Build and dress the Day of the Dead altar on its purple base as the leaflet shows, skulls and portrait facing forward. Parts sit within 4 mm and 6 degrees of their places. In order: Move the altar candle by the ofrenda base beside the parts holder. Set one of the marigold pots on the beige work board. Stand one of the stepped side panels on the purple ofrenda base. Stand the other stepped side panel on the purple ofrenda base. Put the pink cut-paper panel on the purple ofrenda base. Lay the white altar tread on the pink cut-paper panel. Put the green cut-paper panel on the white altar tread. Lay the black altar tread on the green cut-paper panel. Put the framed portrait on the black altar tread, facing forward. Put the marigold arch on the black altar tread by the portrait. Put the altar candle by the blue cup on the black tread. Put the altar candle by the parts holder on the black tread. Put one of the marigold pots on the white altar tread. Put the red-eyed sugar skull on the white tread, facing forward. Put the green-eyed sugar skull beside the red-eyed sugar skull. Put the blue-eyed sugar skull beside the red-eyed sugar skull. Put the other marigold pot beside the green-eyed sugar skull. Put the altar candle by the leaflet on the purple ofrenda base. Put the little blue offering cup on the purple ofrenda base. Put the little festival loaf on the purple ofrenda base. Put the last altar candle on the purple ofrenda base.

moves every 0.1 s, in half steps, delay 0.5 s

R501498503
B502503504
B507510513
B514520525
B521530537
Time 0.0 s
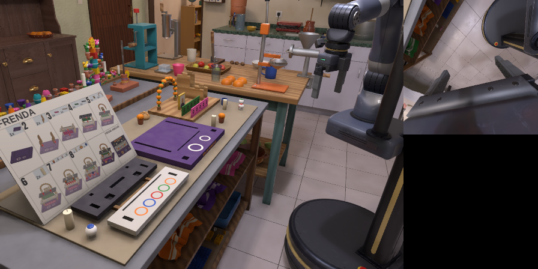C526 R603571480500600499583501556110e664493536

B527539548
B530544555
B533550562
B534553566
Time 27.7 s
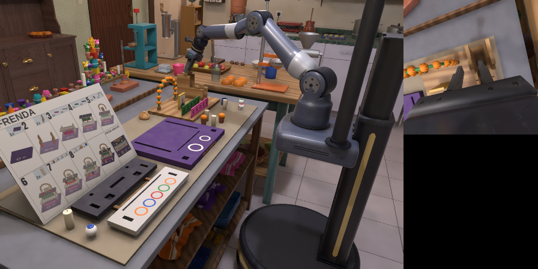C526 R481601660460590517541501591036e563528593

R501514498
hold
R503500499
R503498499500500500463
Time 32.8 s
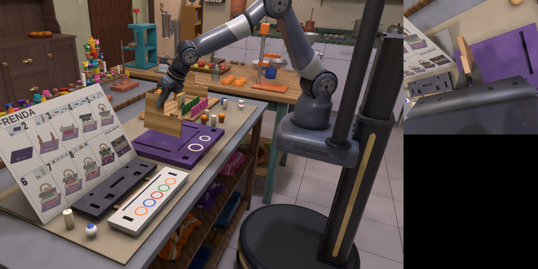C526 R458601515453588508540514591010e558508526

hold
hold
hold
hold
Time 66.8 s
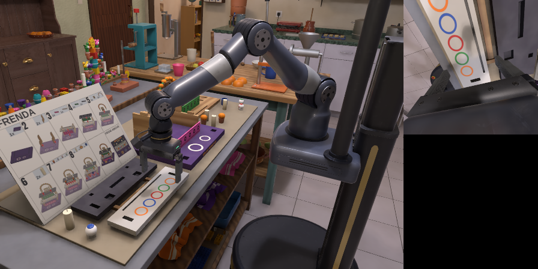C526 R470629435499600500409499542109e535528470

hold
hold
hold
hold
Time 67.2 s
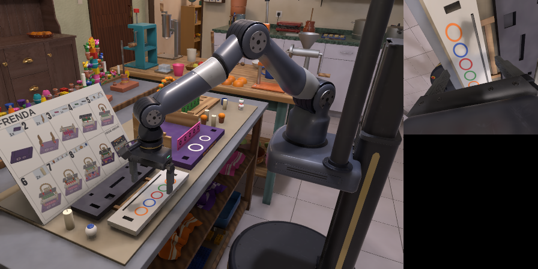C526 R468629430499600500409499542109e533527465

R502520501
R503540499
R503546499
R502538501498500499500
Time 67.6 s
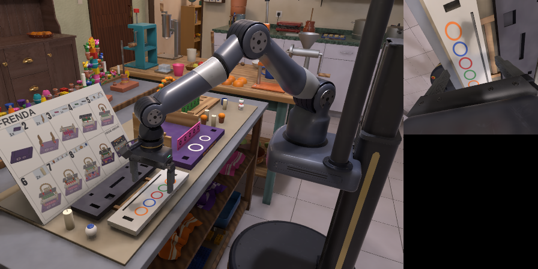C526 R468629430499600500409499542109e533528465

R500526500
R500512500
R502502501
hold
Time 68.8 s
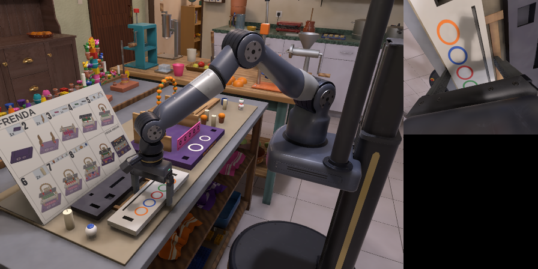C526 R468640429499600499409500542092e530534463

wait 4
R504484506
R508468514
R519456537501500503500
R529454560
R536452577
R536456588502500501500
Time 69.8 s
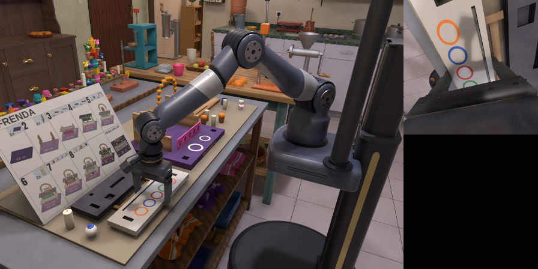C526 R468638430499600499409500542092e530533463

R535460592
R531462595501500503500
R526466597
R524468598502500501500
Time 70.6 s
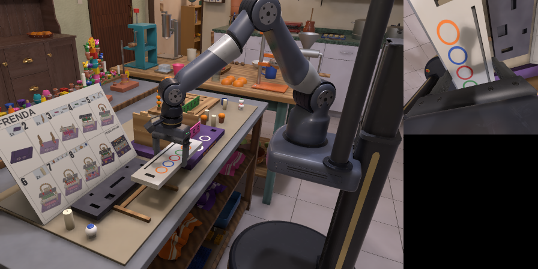C526 R480622462496600500409496541092e543509482

R504480604
R500484604
R496488603502502501500
R494492602
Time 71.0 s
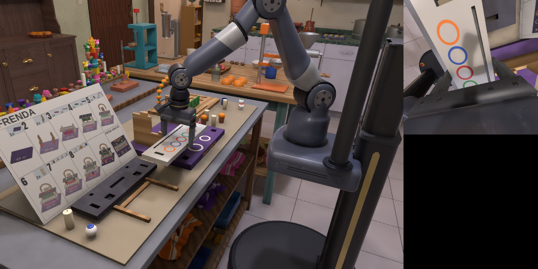C526 R483616487496600501409495541092e548502493

R493496595501500503500
R492502580
R494508557
R495510537502500501500
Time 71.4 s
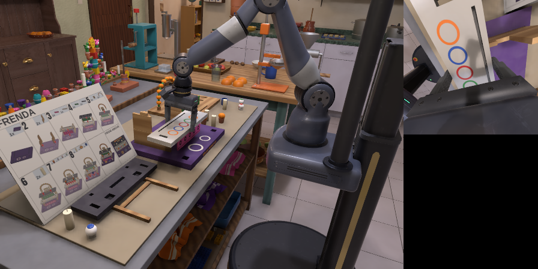C526 R482613510495600502409494542092e550501503

R498508518
R502504505
R503500499
hold
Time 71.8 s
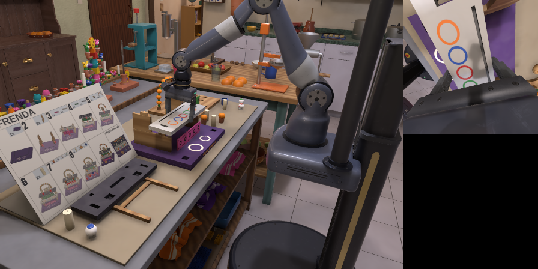C526 R480615525494600502409493541092e548502511

hold
hold
hold
hold
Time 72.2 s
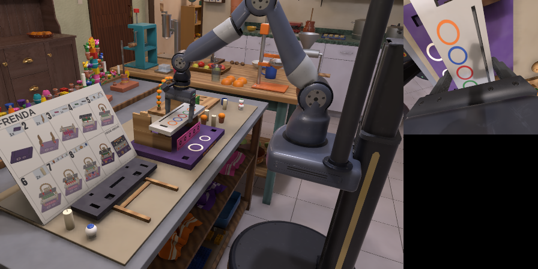C526 R480616527493600503409493541092e547503512

hold
R499506502
R497512503
R499512504
R501508503
R499502502
R497500501
R499504502499500497500
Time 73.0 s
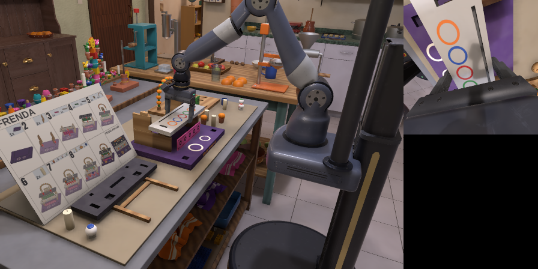C526 R479617527493600503409493541092e546504513

R502508501496500494500
R502510501496500492500
R502510501498500493500
hold
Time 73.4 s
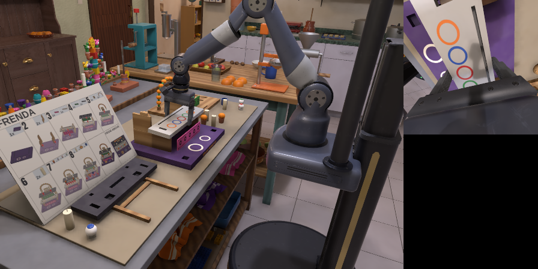C526 R479619527493600503409493541092e545505513

R504500500
hold
hold
hold
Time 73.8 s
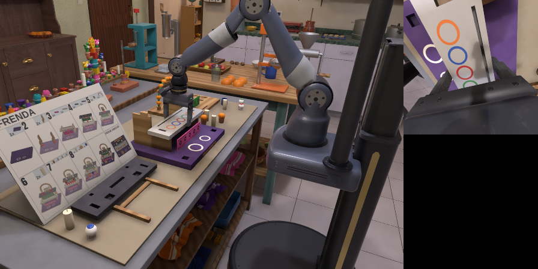C526 R478622527498600501409498541092e542508514

R502500501498500499518
hold
hold
hold
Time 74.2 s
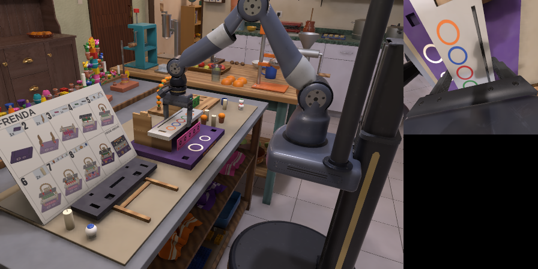C526 R479622527499600501409499542092e542508514

hold
hold
hold
hold
R504468508
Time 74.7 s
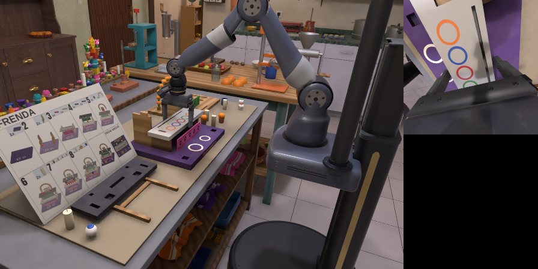C526 R479622527499600500409500542110e542508514

R505438517
R508422537
R511424557
R512436566
R511450568502500501494
R512466560
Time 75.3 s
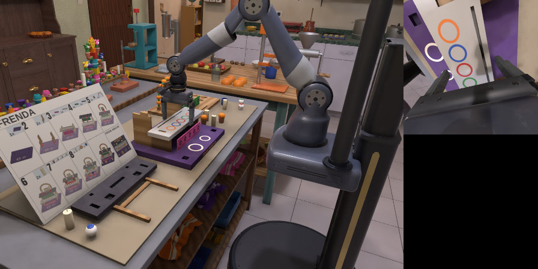C526 R479616529499600500409499542110e545506514

R510476553500500500482
R510480561
R511484574500500500483
R513490579
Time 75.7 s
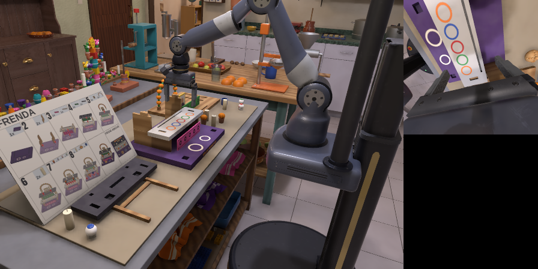C526 R481601544499600500409499541105e551502519

R513498581500500500482
R514506584
R515514587502500501482
R515520582
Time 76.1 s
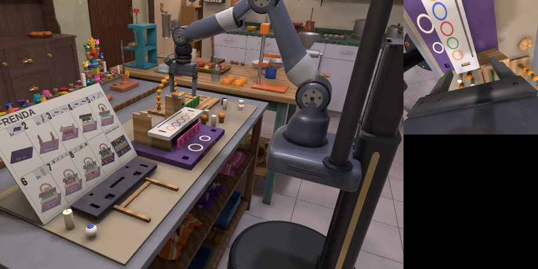C526 R483597557499600500409499541083e553503524

R513524581500500500482
R513530581
R513534575502500501486
R512534566
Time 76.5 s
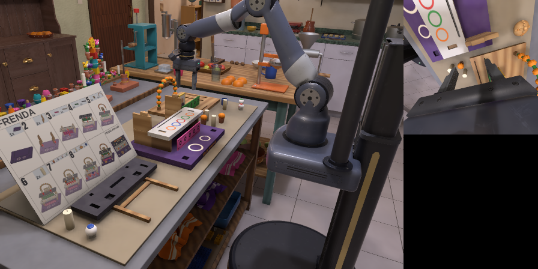C526 R485599575499600500409499541057e551507533

R509532557
R510534553
R510538555
R510542555
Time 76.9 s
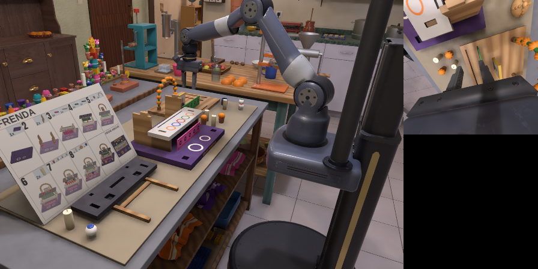C526 R488605593499600500409499541030e549514544

R510546553
R507538539
R504528523
R503516510
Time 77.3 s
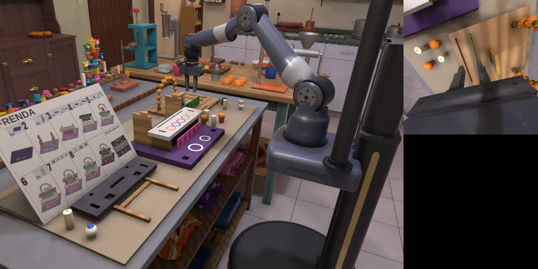C526 R489613605499600500409499541029e547523552

R501506503
R501500498
R501500498
hold
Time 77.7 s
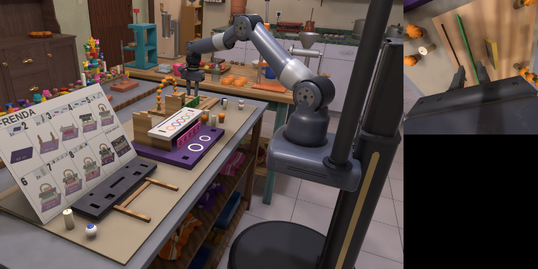C526 R491622614499600500409499541029e546531558

hold
hold
hold
hold
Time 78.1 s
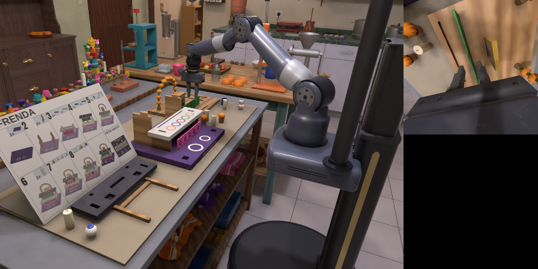C526 R491623615499600501409499541029e546532559

R501498496
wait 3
R500520500
R500542500
R501548498
R501538498
R501524498
R501512498
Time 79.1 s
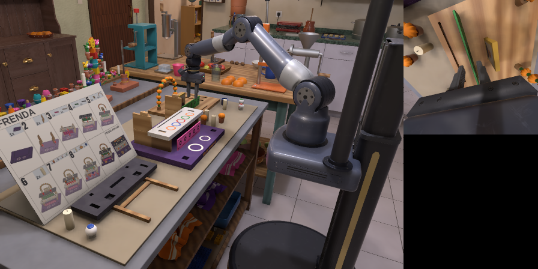C526 R491625615499600501409499541029e545532559

R501504498
hold
hold
R503498499500500500470
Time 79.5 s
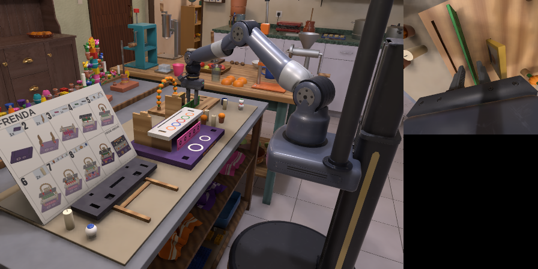C526 R490633615499600501409499541029e544537560

hold
hold
hold
hold
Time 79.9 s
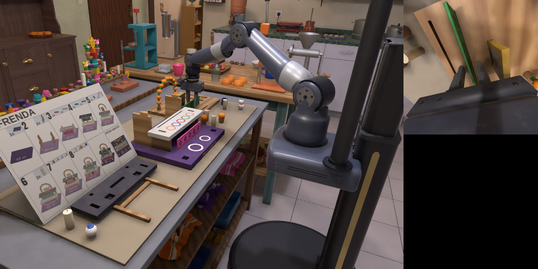C526 R490634614499600501409499541029e544537560

hold
hold
hold
R500476500
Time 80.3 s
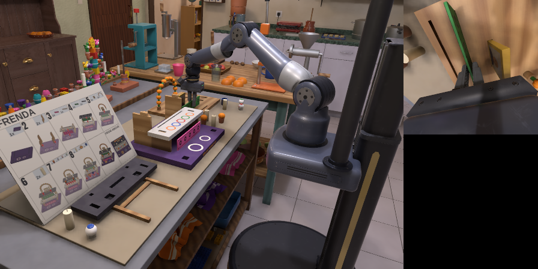C526 R490634614499600501409499541004e544537560

R501452496
R507426488499500502500
R512414474
R517412455499500502500
R522424435500500504500
R523434421500500504500
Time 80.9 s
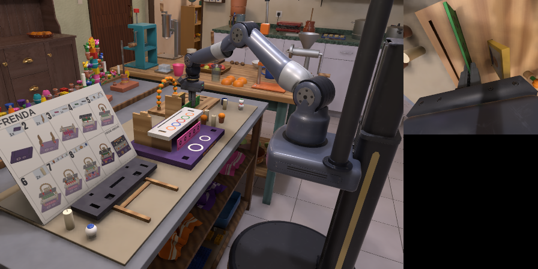C526 R490631615499600501409499541003e544534559

R522448410500500504500
R518462404500500504500
R516470399500500506500
R506480396500500506500
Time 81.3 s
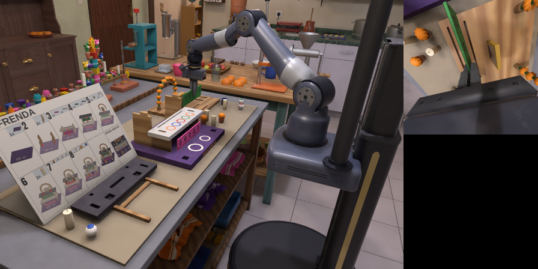C526 R493612605496600501409496541003e551518551

R497488397500500504500
R489492398500500504500
R479496401500500506500
R468500401500500506500
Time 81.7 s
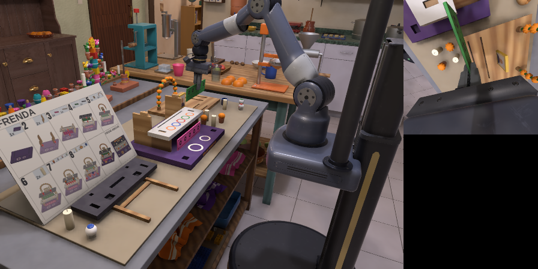C526 R497603587493600502409493541003e559503536

R458500406500500506500
R449502413500500506500
R439504418500500506500
R437506432499500508500
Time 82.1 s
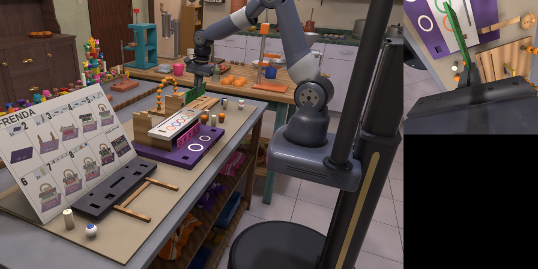C526 R495601562488599503410488541003e563497524

R442508444499500508500
R457510461500500506500
R472510477
R486508491
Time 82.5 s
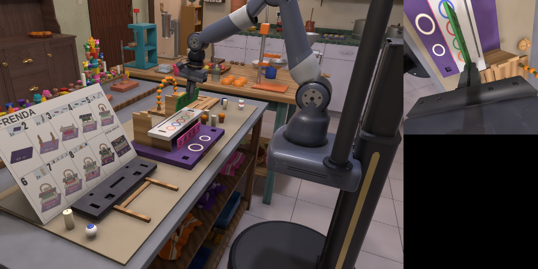C526 R484602542484599503410484541003e559497516

R498506499
hold
R504500501
hold
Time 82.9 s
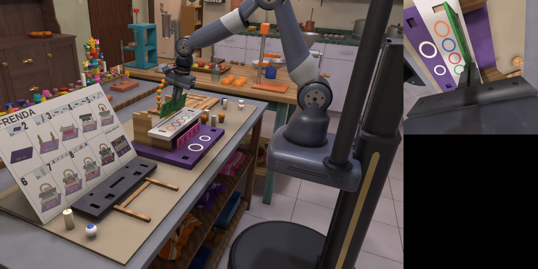C526 R474604533480598503411481542003e553500513

hold
hold
hold
hold
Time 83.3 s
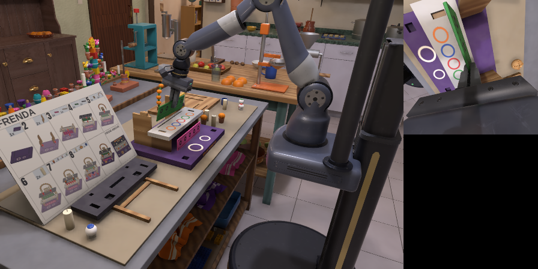C526 R473605532480598503411480542003e553500514

R501498503
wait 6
R502510501
R502520501
R502520501
R504512500
R504506500
R506502500
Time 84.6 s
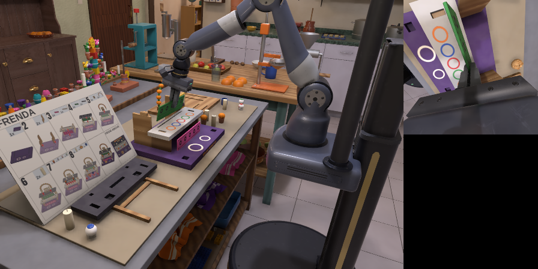C526 R473605532480598503411480542003e552500514

R508502503499500497500
R506502507498500493500
R500508506499500487500
R497512503498500482500
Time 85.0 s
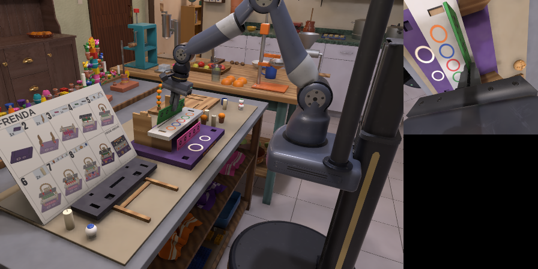C526 R473609532480598503411480542003e551501514

R496514500497500480500
R496512500497500480500
R497508501499500487500
R500502500
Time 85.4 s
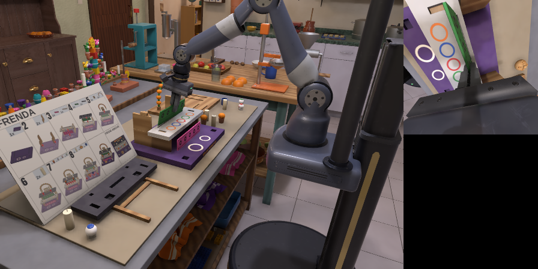C526 R473611533485599502410485541003e549503515

hold
hold
hold
hold
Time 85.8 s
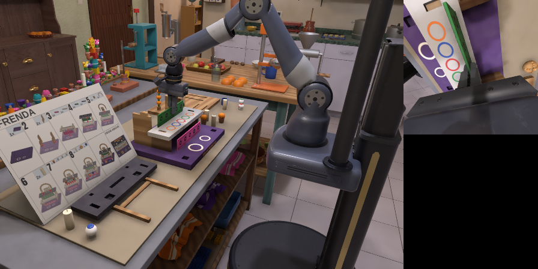C526 R472613533498600500409498541003e542509516

hold
R502500501500500500521
hold
hold
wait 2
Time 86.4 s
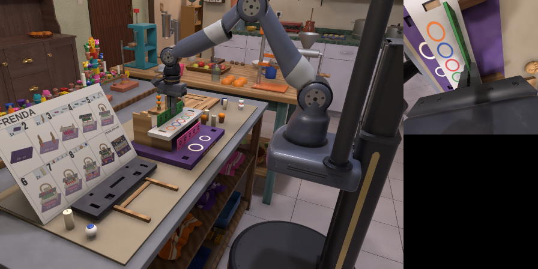C526 R472613533499600500409499542003e542509516

hold
hold
hold
hold
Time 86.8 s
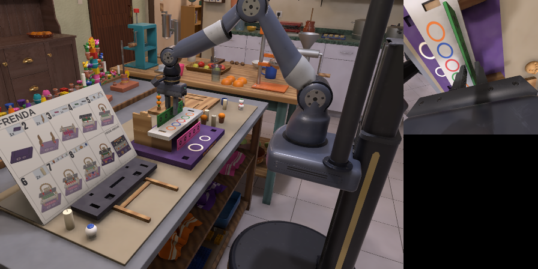C526 R472614533499600500409499542024e542509516

hold
hold
hold
hold
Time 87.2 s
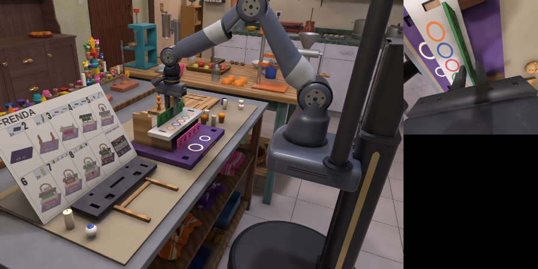C526 R472614533499600500409499541024e542509516

hold
hold
hold
R499470491
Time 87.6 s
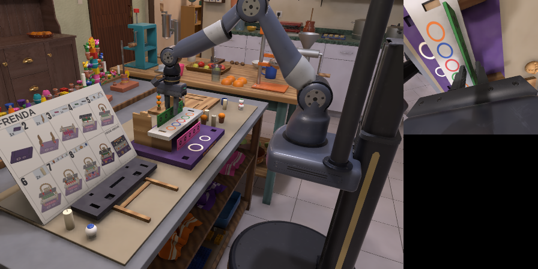C526 R472614533499600500409499541024e542509516

R495444479497500501500
R487438455495500502500
R479446435495500502500
R476462427495500502500
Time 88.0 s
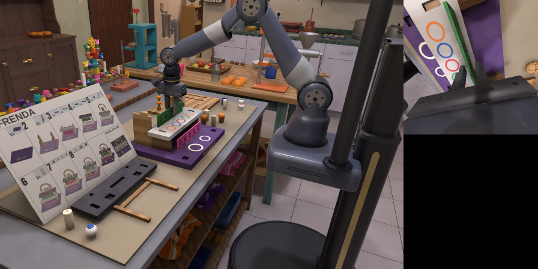C526 R472614533499600500409499541024e542509516

R475478429495500502508
R477490436
R480496444496500500522
R478500437495500502500
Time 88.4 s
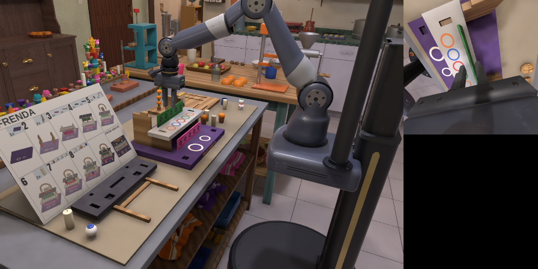C526 R469602524498600498409499542024e545505512

R474504425495500502519
R471510417495500502500
R471516417495500502518
R470520414495500502500
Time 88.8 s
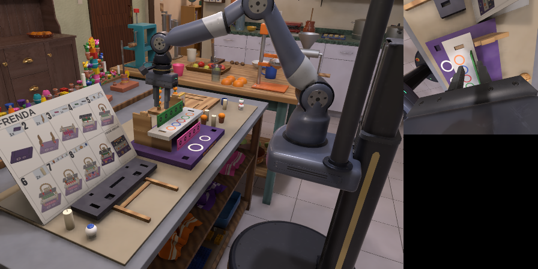C526 R464599510497600495409499542041e543506506

R470524414495500502518
R470528414495500502500
R471530417495498502518
R471534421494498504500
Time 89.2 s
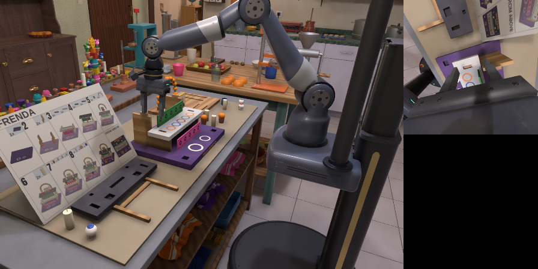C526 R457601492495600491409499542068e538510500

R473536424494500504515
R477532434
R481530442497500503500
R480534444497500503500
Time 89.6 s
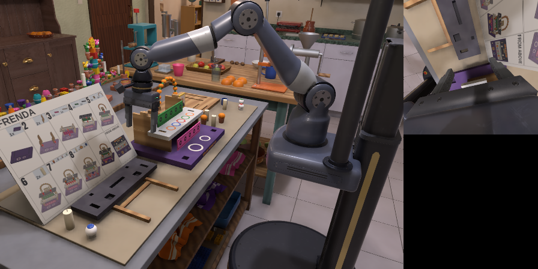C526 R450607473494599488409500541094e531518491

R479540441495500502500
R480548439495500502500
R481548448495500502500
R488542464495500502500
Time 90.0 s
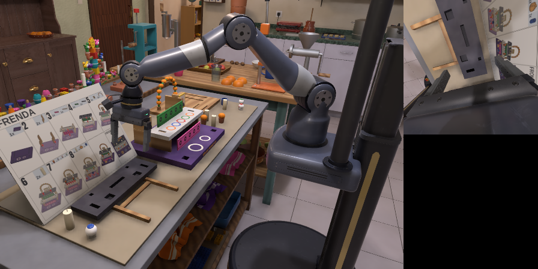C526 R445615457492599485409499541109e526527484

R494532481
R498518493
R501508498
hold
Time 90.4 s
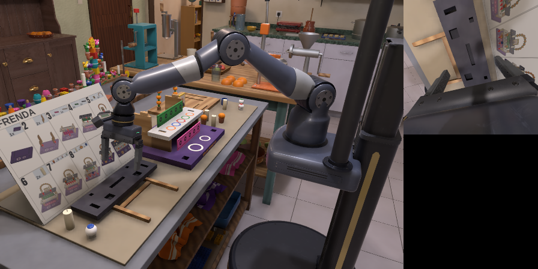C526 R439627443491598482409500541109e521539478

R504500501
hold
hold
R504512501
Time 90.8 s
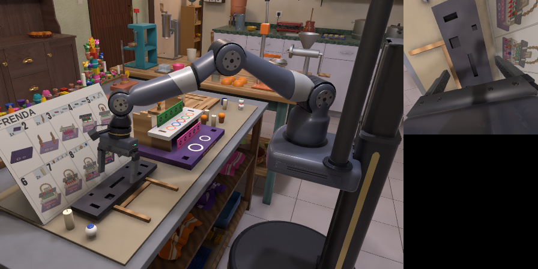C526 R438631442491598481409499541109e519543477

R504528501
R504534501
R502526501
R504518501
R502508501
